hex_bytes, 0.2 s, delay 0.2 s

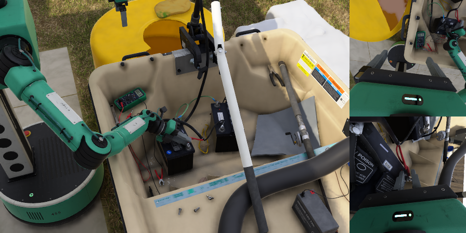R 41 1269 1035, 83 55 -8, 55 -83 -7, 19. L -227 856 1364, 0 100 0, 31 0 -95, 110. Camera 1436, -1 73 68, 100 1 0

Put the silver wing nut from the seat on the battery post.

8038107F894B7ED7F7C29800800800800800800000
